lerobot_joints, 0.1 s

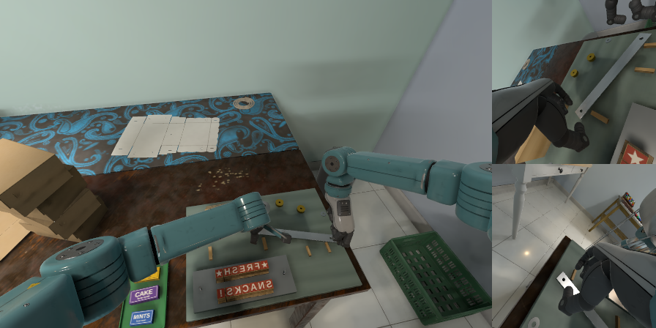R joints 65 42 -90 70 93 -88 -147, 407 -325 806, 13 -1 -99, -99 10 -13, 26, tips 16 18 107, 16 74 108, 6 44 75. L joints 55 -5 -85 67 25 -65 54, 447 -107 806, -11 10 -99, -89 43 14, 27, tips 16 -18 107, 16 -75 109, 6 -44 74. Torso joints 364. Base. Camera 129 -14 1421, 69 -12 -72, -18 -98 0
{"right_j1.pos": 65.0, "right_j2.pos": 42.2, "right_j3.pos": -90.1, "right_j4.pos": 69.8, "right_j5.pos": 92.7, "right_j6.pos": -88.2, "right_j7.pos": -147.5, "right_grip.pos": 27, "right_thumb_x.pos": 16.4, "right_thumb_y.pos": 17.9, "right_thumb_z.pos": 107.3, "right_index_x.pos": 16.3, "right_index_y.pos": 73.8, "right_index_z.pos": 108.0, "right_middle_x.pos": 6.2, "right_middle_y.pos": 43.7, "right_middle_z.pos": 74.7, "left_j1.pos": 54.7, "left_j2.pos": -5.0, "left_j3.pos": -85.3, "left_j4.pos": 66.5, "left_j5.pos": 25.1, "left_j6.pos": -64.7, "left_j7.pos": 53.9, "left_grip.pos": 28, "left_thumb_x.pos": 16.0, "left_thumb_y.pos": -18.0, "left_thumb_z.pos": 107.1, "left_index_x.pos": 16.0, "left_index_y.pos": -75.5, "left_index_z.pos": 108.7, "left_middle_x.pos": 6.2, "left_middle_y.pos": -43.7, "left_middle_z.pos": 74.3, "t1.pos": 363.8, "forward.pos": 0.0, "left.pos": 0.0, "turn_left.pos": 0.0}

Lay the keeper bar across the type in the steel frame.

{"right_j1.pos": 64.0, "right_j2.pos": 40.5, "right_j3.pos": -89.7, "right_j4.pos": 65.5, "right_j5.pos": 94.2, "right_j6.pos": -88.8, "right_j7.pos": -147.3, "right_grip.pos": 27, "right_thumb_x.pos": 16.4, "right_thumb_y.pos": 19.9, "right_thumb_z.pos": 106.3, "right_index_x.pos": 16.3, "right_index_y.pos": 71.8, "right_index_z.pos": 108.0, "right_middle_x.pos": 6.2, "right_middle_y.pos": 43.7, "right_middle_z.pos": 73.7, "left_j1.pos": 53.7, "left_j2.pos": -6.1, "left_j3.pos": -86.5, "left_j4.pos": 64.7, "left_j5.pos": 20.1, "left_j6.pos": -64.1, "left_j7.pos": 57.7, "left_grip.pos": 22, "left_thumb_x.pos": 17.0, "left_thumb_y.pos": -23.0, "left_thumb_z.pos": 106.1, "left_index_x.pos": 17.0, "left_index_y.pos": -70.5, "left_index_z.pos": 107.7, "left_middle_x.pos": 6.2, "left_middle_y.pos": -42.7, "left_middle_z.pos": 74.3, "t1.pos": 363.7, "forward.pos": 0.0, "left.pos": 0.0, "turn_left.pos": 0.0}
